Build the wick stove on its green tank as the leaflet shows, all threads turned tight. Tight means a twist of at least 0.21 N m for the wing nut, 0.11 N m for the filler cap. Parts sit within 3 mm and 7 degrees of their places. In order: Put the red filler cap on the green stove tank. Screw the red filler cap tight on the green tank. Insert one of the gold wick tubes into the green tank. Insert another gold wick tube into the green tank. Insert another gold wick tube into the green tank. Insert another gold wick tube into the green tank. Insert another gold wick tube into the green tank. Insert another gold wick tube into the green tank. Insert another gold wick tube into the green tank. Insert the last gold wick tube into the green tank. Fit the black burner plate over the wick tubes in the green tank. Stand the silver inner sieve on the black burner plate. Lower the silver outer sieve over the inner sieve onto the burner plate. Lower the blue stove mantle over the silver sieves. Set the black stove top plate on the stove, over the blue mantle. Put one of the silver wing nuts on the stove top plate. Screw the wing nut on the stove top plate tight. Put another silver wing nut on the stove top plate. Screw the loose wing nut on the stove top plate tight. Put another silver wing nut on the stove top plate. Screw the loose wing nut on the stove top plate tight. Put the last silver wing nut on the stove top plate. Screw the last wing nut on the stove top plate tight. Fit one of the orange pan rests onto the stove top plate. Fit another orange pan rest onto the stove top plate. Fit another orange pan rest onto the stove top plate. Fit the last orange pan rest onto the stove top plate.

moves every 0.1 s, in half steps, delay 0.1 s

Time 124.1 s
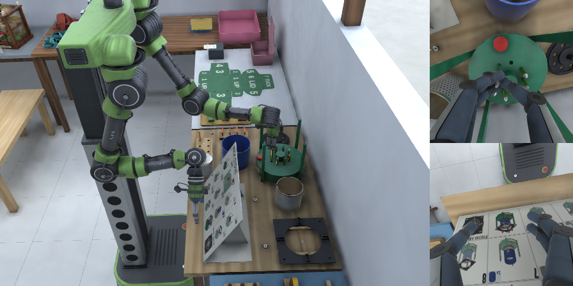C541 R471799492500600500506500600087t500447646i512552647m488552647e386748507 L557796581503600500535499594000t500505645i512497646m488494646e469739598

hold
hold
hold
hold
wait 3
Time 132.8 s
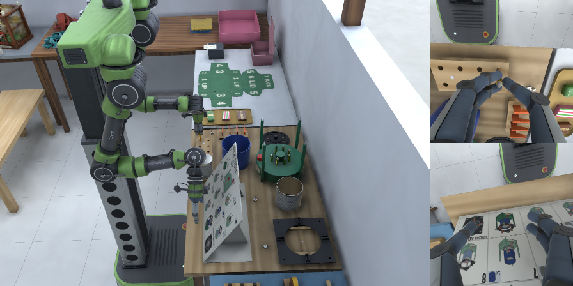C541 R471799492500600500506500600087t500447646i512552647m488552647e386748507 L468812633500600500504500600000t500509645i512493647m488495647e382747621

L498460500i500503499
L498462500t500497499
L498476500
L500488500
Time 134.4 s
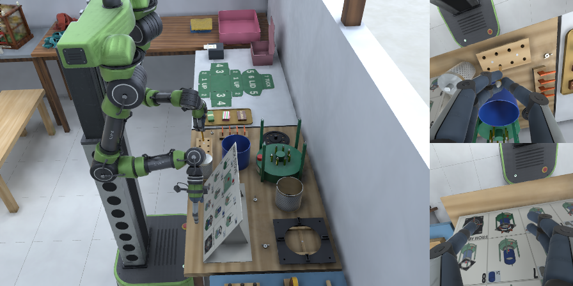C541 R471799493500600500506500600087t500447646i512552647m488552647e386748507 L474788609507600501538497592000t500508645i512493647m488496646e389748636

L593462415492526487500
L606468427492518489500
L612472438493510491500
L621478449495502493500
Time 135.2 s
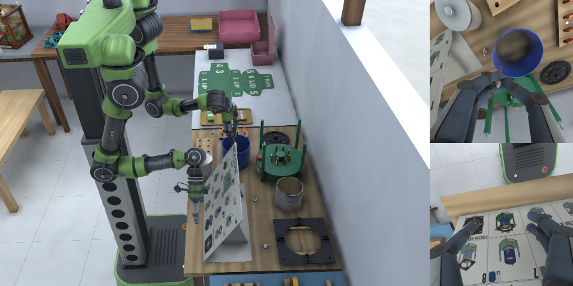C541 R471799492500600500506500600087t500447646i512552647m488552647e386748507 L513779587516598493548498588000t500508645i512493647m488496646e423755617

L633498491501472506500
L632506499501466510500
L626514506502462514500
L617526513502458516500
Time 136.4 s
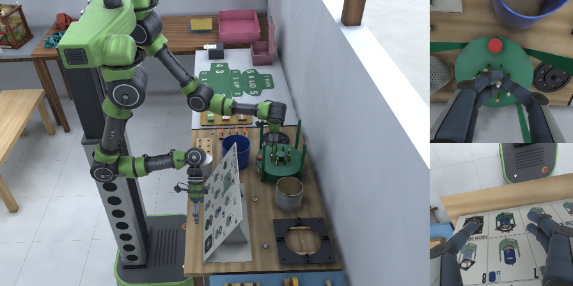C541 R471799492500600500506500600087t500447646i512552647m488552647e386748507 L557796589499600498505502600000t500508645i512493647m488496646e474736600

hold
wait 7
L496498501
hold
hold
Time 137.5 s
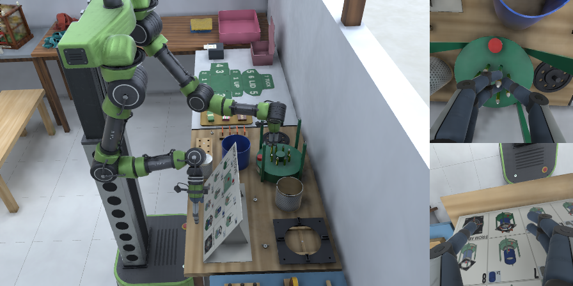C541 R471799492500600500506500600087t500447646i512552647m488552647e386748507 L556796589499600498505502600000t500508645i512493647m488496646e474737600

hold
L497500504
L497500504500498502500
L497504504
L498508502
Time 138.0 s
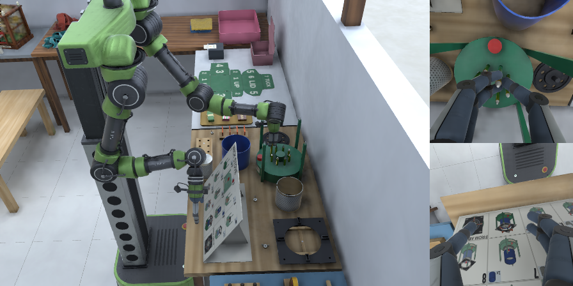C541 R471799492500600500506500600087t500447646i512552647m488552647e386748507 L556796589499600498504502600000t500508645i512493647m488496646e474736600

L498512502
L498512502
L498512502
L498512502
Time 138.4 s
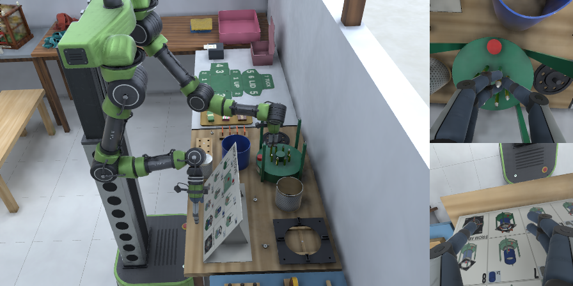C541 R471799492500600500506500600087t500447646i512552647m488552647e386748507 L556798589499600498504502600000t500508645i512494647m488497646e475736600

hold
Li500502499m500502499
hold
hold
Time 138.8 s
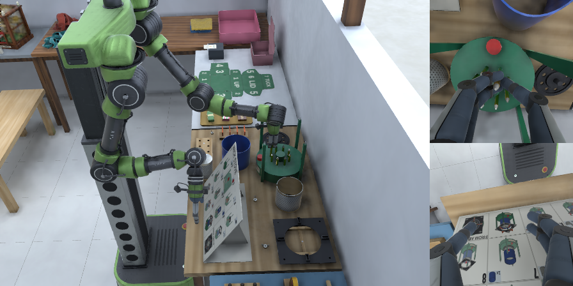C541 R471799492500600500506500600087t500447646i512552647m488552647e386748507 L556799589499600498504502600000t500507645i512496646m488497646e475736600

L498490500i500501500
L498480500
L498472500
L498474502
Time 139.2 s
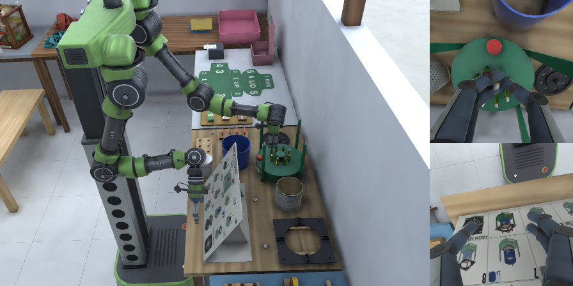C541 R471799492500600500506500600087t500447646i512552647m488552647e386748507 L556797589499600498504502600000t500507645i512495646m488497646e474736600

L498482502
hold
hold
hold
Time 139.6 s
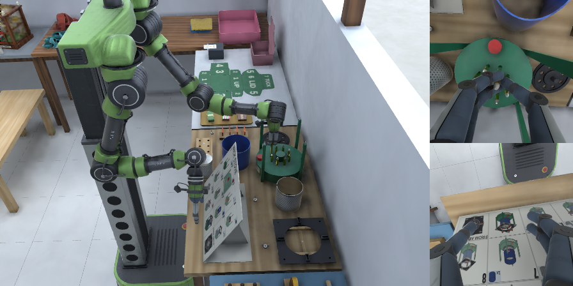C541 R471799492500600500506500600087t500447646i512552647m488552647e386748507 L556795589499600498504502600000t500507645i512495646m488497646e474736600

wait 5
L500506502498500502500
L500512502495502503500
L501516504
L501518504495502503500
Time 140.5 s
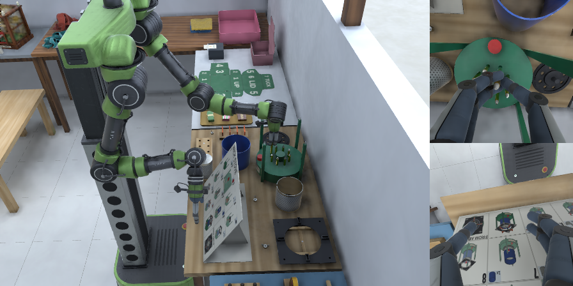C541 R471799492500600500506500600087t500447646i512552647m488552647e386748507 L556796589498600497504503600000t500507645i512495646m488497646e475736600

L500516502
L500514502
L498512500
L498512502
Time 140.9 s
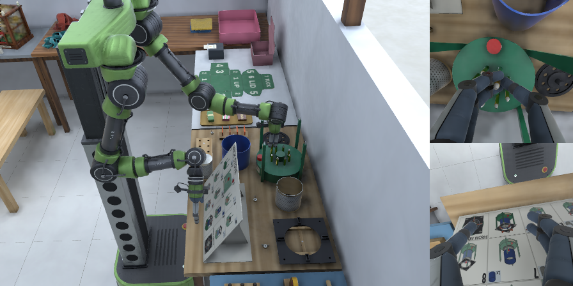C541 R472799492500600500506500600087t500447646i512552647m488552647e386748507 L557799589496600495505505600000t500507645i512495646m488497646e476735601

L496512501
L498512502
L498508500
hold
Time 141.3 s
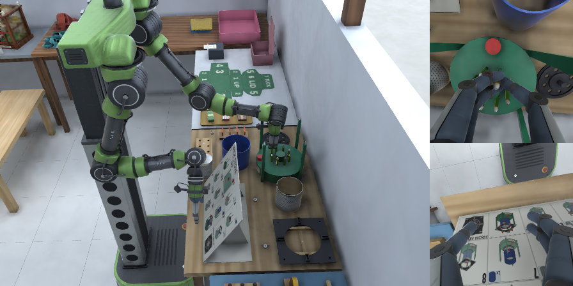C541 R471799492500600500506500600087t500447646i512552647m488552647e386748507 L557801590496600495505505600000t500507645i512495646m488497646e476735601

hold
hold
L498516502
L498534502
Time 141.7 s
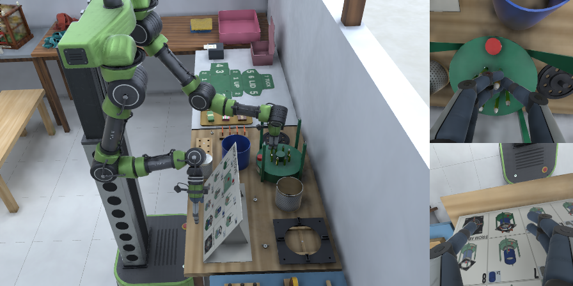C541 R471799492500600500506500600087t500447646i512552647m488552647e386748507 L557803589496600495505505600000t500507645i512495646m488497646e476735601

L498544502
L498538502
L498524500t500501500i500498500m500498500
L498508500t500506500i500493500m500492500
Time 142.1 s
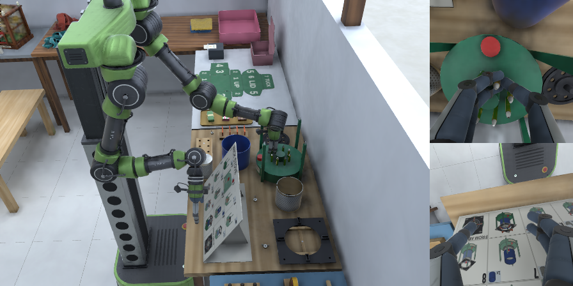C541 R471799492500600500506500600087t500447646i512552647m488552647e386748507 L557809590496600495505505600000t500507645i512495646m488497646e477734600

Lt500509501i500490501m500488501
Lt500508501i500489501m500488501
Li500490501m500488501
L498496502i500493500m500492500
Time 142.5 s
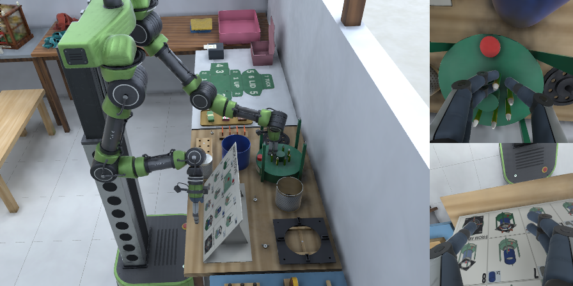C541 R471799492500600500506500600087t500447646i512552647m488552647e386748507 L557810589496600495505505600013t500516646i512485647m488486646e478734600

L498478502t500501500i500498500m500494500
L500460502t500505500i500497500m500496500
L509446505500502500500t500511500i500492500m500492500
L523444511500508502500
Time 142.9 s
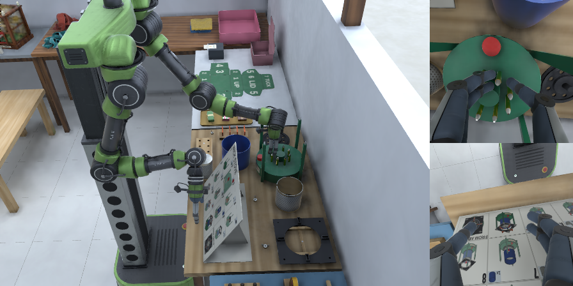C541 R471799492500600500506500600087t500447646i512552647m488552647e386748507 L557804590496600495505505600024t500520646i512480647m488479646e477735601

L546452529502520502500
L565464550502532502500
L566484572504540501500
L554500587504544499500
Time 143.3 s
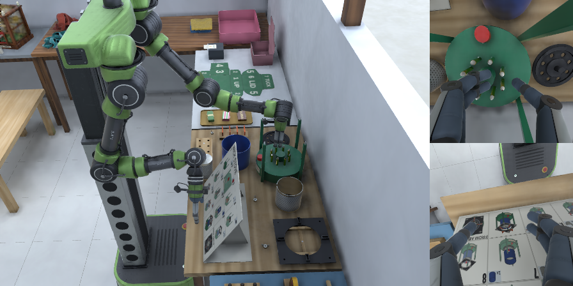C541 R472799492500600500506500600087t500447646i512552647m488552647e386748507 L567798597494600497521504598036t500527646i512474647m488474646e484729602

L532518598505544495500
L517528606503544492500
L502536607501546492500
L497540607501546492500
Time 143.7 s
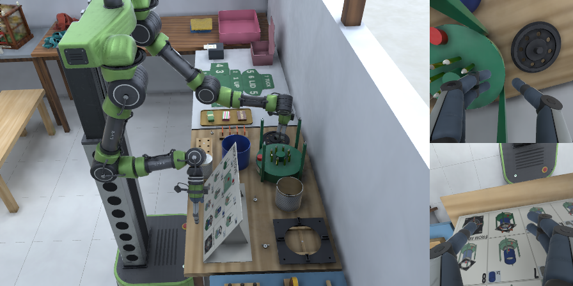C541 R471799492500600500506500600087t500447646i512552647m488552647e386748507 L572802615496600500547502588036t500527646i512474647m488474646e481733610

L491548604501544492500
L488552599499544494500
L487552589499540496500
L489550575498534498500
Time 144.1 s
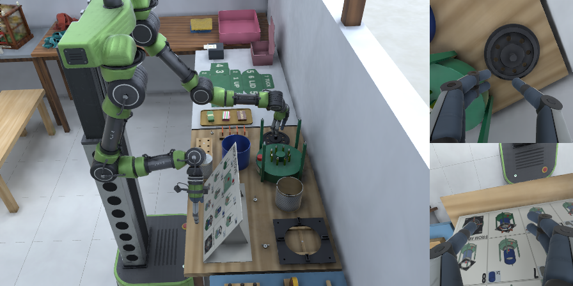C541 R471799492500600500506500600087t500447646i512552647m488552647e386748507 L571810630499600500566500575036t500527646i512474647m488474646e475738617

L491544551498524498500
L495536532500516498500
L496522516
hold
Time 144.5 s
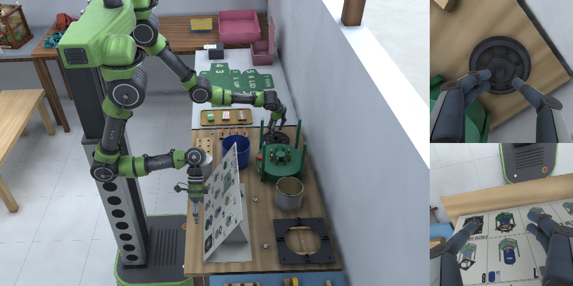C541 R471799493500600500506500600087t500447646i512552647m488552647e386748507 L570818639500600500577500564036t500527646i512474647m488474646e473740622

hold
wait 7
L498498498
hold
hold
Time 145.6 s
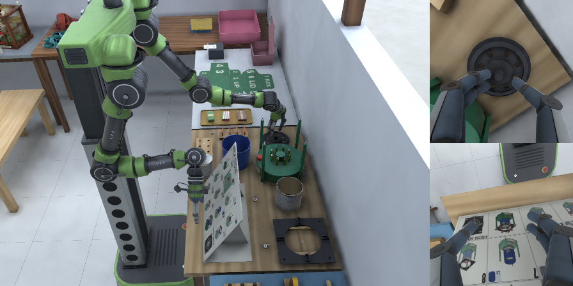C541 R471799492500600500506500600087t500447646i512552647m488552647e386748507 L569818639500600500577500564036t500527646i512474647m488474646e472740622

hold
L499516496500502500500
L499532492t500495500i500504500m500504500
L499540492t500494500i500505500
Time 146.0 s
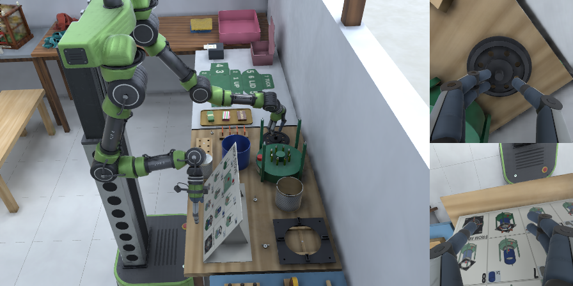C541 R471799492500600500506500600087t500447646i512552647m488552647e386748507 L570820639500600500577500564036t500527646i512474647m488474646e473740622

L501536496m500504500
L498524500t500494500i500505500m500504500
Lt500494500i500505500m500504500
Lt500494500i500505500m500504500
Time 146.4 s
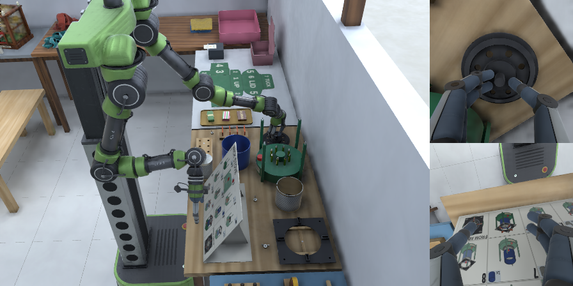C541 R472799492500600500506500600087t500447646i512552647m488552647e386748507 L570826638500600500577500563023t500520646i512480647m488479646e476737622

Lt500494500i500505500m500504500
Lt500494500i500505500m500504500
Lt500494500i500505500m500504500
Lt500499499i500505500m500504500
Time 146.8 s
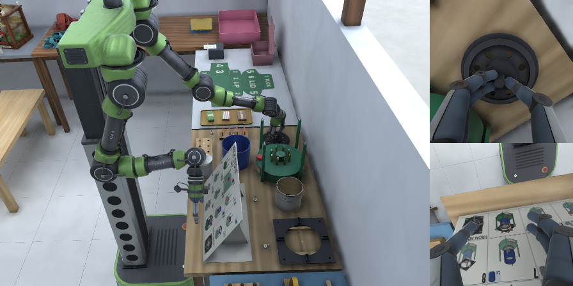C541 R471799492500600500506500600087t500447646i512552647m488552647e386748507 L570826638500600500577500563011t500513646i512485647m488484646e476737622

Lt500500499i500500499m500504500
Li500500499m500504500
Lt500498499i500502499m500499500
Lt500489495i500510497m500506497
L498496500t500481492i500516495m500512495
L498484500t500481491i500516494m500513494
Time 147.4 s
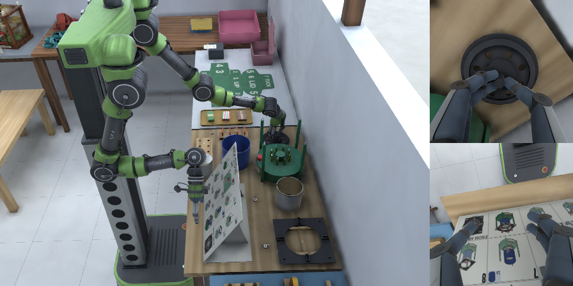C541 R471799492500600500506500600087t500447646i512552647m488552647e386748507 L570826638500600500577500563008t500512645i512487646m488487646e476737622

L498470500t500483492m500513495
L498464500
L498466500
L498476500t500483492i500516493m500513495
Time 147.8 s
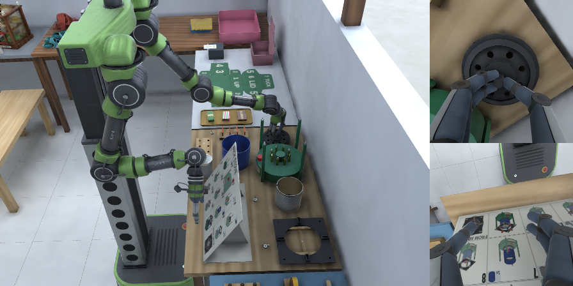C541 R471799492500600500506500600087t500447646i512552647m488552647e386748507 L570822638500600500577500563006t500510644i512487647m488487646e474739622

Lt500481490i500518492m500515493
Lt500479488i500520490m500517492
L498496500t500478488i500521490m500518492
hold
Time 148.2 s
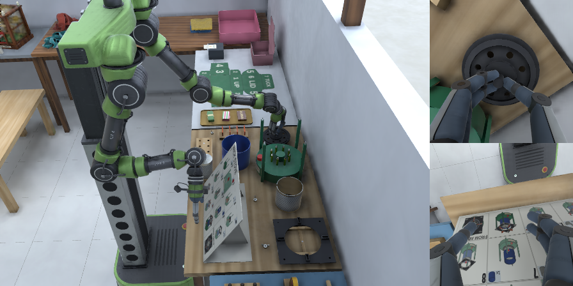C541 R472799492500600500506500600087t500447646i512552647m488552647e386748507 L570820638500600500577500563005t500510644i512487646m488487646e473739622

L498492500
L498474500
L498450498
L499416492
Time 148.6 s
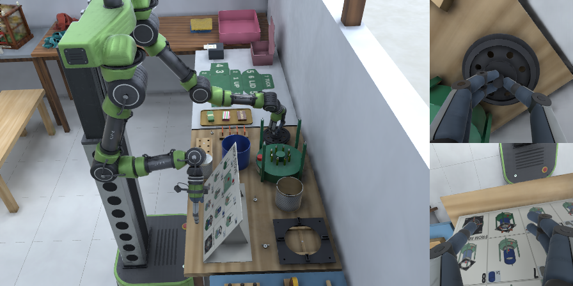C541 R472799492500600500506500600087t500447646i512552647m488552647e386748507 L570818638500600500577500563005t500510644i512487646m488487646e473740622

L498392484500500502500
L498374475
L499368467
L498368459500500502500
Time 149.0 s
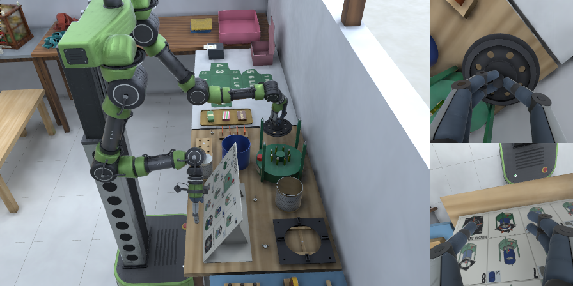C541 R471799492500600500506500600087t500447646i512552647m488552647e386748507 L570799635500600500577500563005t500510644i512487646m488487646e470741621

L497372449
L497376439499500504500
L496382429
L494392416
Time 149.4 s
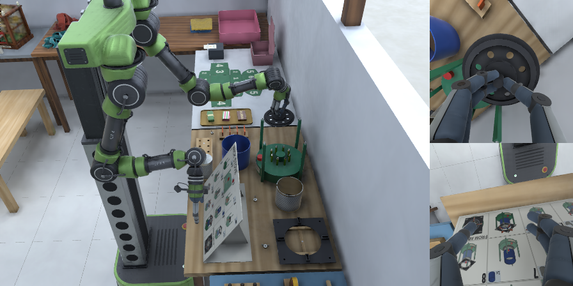C541 R471799492500600500506500600087t500447646i512552647m488552647e386748507 L569775625498600500577501563005t500510644i512487646m488487646e473740616

L492404404498500502500
L492426390498502502500
L492446378497502504500
L493472372
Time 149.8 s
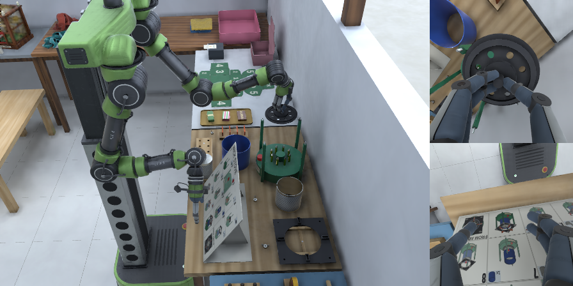C541 R471799492500600500506500600087t500447646i512552647m488552647e386748507 L568761606497600499578502563005t500510644i512487646m488487646e477736609

L492494374
L494518392500500502500
L494538416500500502500
L497560451
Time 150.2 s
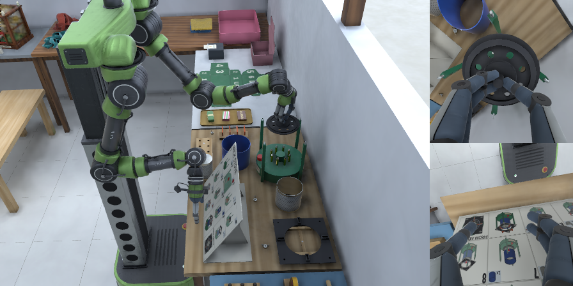C541 R471799492500600500506500600087t500447646i512552647m488552647e386748507 L568763586496600499578504563005t500510644i512487646m488487646e478734600

L497580479
L496596497
L498604502
L498604502
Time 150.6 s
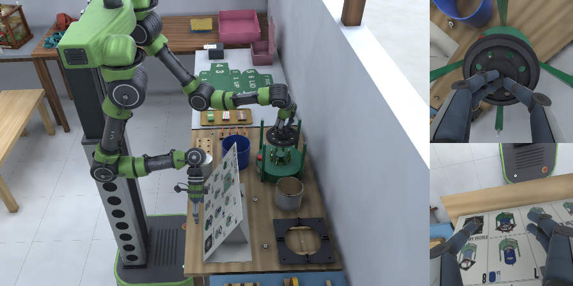C541 R471799492500600500506500600087t500447646i512552647m488552647e386748507 L568776583495600499578504563005t500510644i512487646m488487646e476735600

L498596502
L498576502t500479489i500522489m500519491
L496554501
L496530501
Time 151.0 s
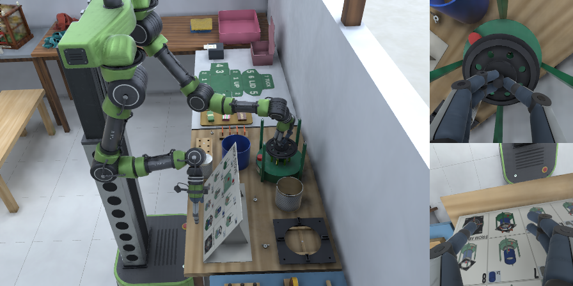C541 R472799492500600500506500600087t500447646i512552647m488552647e386748507 L568794583495600499578504563005t500510644i512487646m488488646e474736600

hold
hold
hold
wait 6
L500502502498500502500
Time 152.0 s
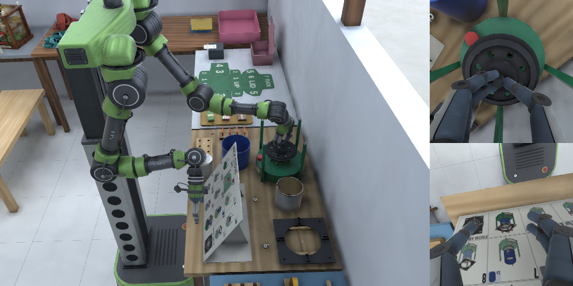C541 R471799492500600500506500600087t500447646i512552647m488552647e386748507 L567796583496600499578504563005t500510644i512487646m488488646e474737601

L499508504495500503500
L499516504
L499522504
L498526502500500502500
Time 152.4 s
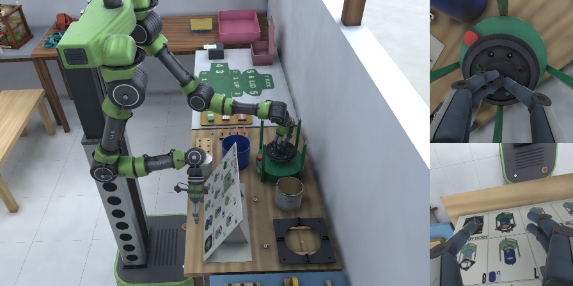C541 R471799492500600500506500600087t500447646i512552647m488552647e386748507 L568798584494600497578506562005t500510644i512487646m488488646e475736601

L498524500
L498516500t500480490
hold
hold
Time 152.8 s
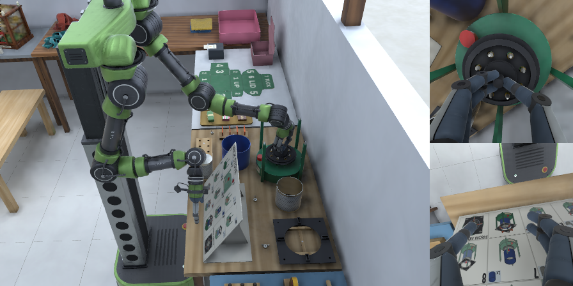C541 R472799492500600500506500600087t500447646i512552647m488552647e386748507 L568802584493600497578507562005t500510644i512487646m488488645e476736601

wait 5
Lt500485493i500517493m500514494
L498498502t500495498i500506498m500505498
Lt500501500i500499500m500499500
R497498504 Lt500502500i500498500m500498500
R495490520500494500500 Lt500503500i500497500m500497500
R492482541500486498500 L498494502t500504500i500496500m500496500
R491484575500474498500 L498476500t500510500i500492499m500491500
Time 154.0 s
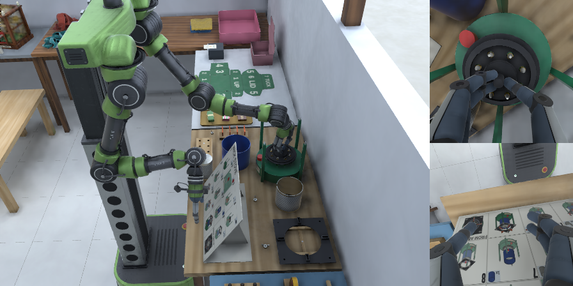C541 R471799493500600500505500600087t500447646i512552647m488552647e386748506 L568802584493600497578507562011t500513644i512485647m488485646e476736601

R489494603503464496500 L498454502t500509501i500493500
R488506622505458495500 L493426505i500496500m500496501
R488512626505454493500 L486406510500500498500
R492516626507452493500 L472394522
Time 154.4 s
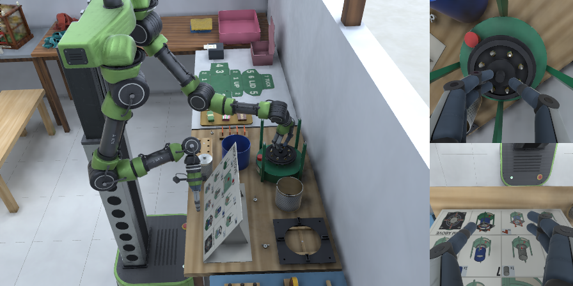C541 R470797512503600501483500599087t500447646i512552647m488552647e389747489 L567793584494600497578507562028t500522645i512478647m488477646e474737601

R494516624507452493500 L456392536501500496500
R498514625509452495500 L440400552503502496500
R502512628509452495500 L428410564503502496500
R507506630507452497500 L420428577
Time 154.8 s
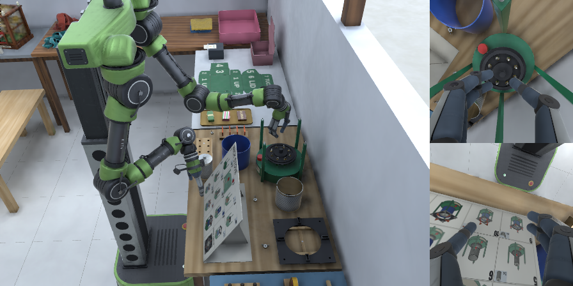C541 R469800533506600505455498589087t500447646i512552647m488552647e402749483 L560775591496600498578504562028t500523645i512478647m488478647e467742605

R511500631504454499500 L415446587502500498500
R517490632502456500500 L412472592
R521480630498460502500 L409498596504500499500
R525472621493466505500 L413524596
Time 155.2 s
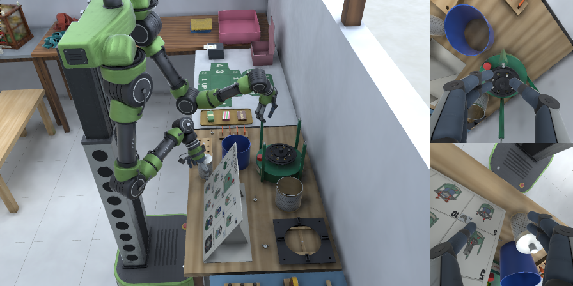C541 R472800556504600509432497574087t500447646i512552647m488552647e415754493 L545766605498600499579502562028t500523645i512478647m488478647e455749612

R523470604489474506500 L418544593502498500500
R519478578487484504500 L424560588
R515490551490492503500 L427572582
R508498525494496501500 L432582577
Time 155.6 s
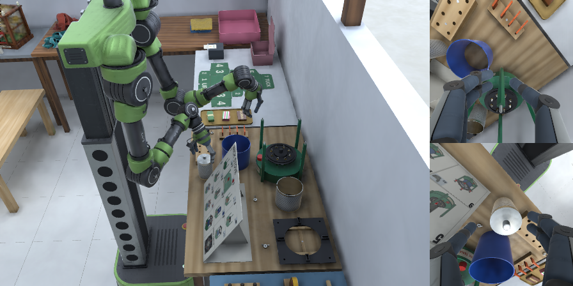C541 R476796573501600502422499563087t500447646i512552647m488552647e424756509 L532775622498600500578502562028t500523645i512478647m488478647e438754617

R503500510 L435586569500498498500
L445582561
R498500498500500500500 L452572552
L464556539500500498500
